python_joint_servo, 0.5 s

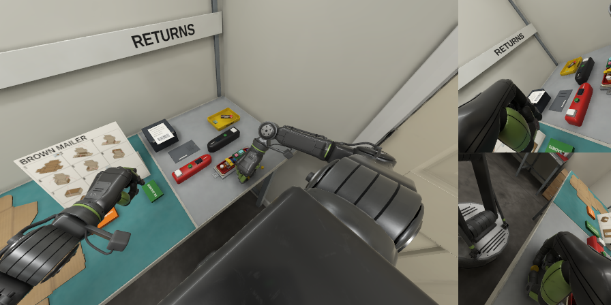R joints -9 60 -7 107 95 -78 -84, 292 -315 -4, -1 2 -100, -9 100 2, 2, tips 17 33 107, 18 57 108, 7 44 74, -10 40 66, -21 39 59. L joints 45 45 -62 136 23 -52 44, 406 15 180, 33 -35 -88, -63 61 -48, 0, tips 21 -44 80, 17 -47 124, 6 -44 74, -10 -40 66, -22 -38 60. Torso joints 450. Base. Head -39 52. Camera 80 -48 593, 49 -39 -78, -62 -78 0
right.servo_j([-0.150, 1.055, -0.118, 1.863, 1.665, -1.363, -1.458])
right.gripper.move(0.002)
right.move_thumb(0.017, 0.033, 0.107)
right.move_index(0.018, 0.057, 0.108)
right.move_middle(0.007, 0.044, 0.074)
right.move_ring(-0.010, 0.040, 0.066)
right.move_little(-0.021, 0.039, 0.059)
left.servo_j([0.782, 0.791, -1.084, 2.374, 0.401, -0.914, 0.767])
left.gripper.move(0.000)
left.move_thumb(0.021, -0.044, 0.080)
left.move_index(0.017, -0.047, 0.124)
left.move_middle(0.006, -0.044, 0.074)
left.move_ring(-0.010, -0.040, 0.066)
left.move_little(-0.022, -0.038, 0.060)
torso.move(0.450)
base.move(0.000, 0.000, 0.000)
head.move(-0.673, 0.900)

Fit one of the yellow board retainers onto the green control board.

right.servo_j([-0.153, 1.068, -0.104, 1.878, 1.678, -1.368, -1.445])
right.gripper.move(0.000)
right.move_thumb(0.018, 0.035, 0.105)
right.move_index(0.019, 0.054, 0.106)
right.move_middle(0.007, 0.044, 0.069)
right.move_ring(-0.010, 0.041, 0.061)
right.move_little(-0.021, 0.040, 0.055)
left.move_thumb(0.021, -0.044, 0.081)
left.move_index(0.017, -0.048, 0.125)
left.move_middle(0.006, -0.043, 0.074)
left.move_little(-0.022, -0.039, 0.061)
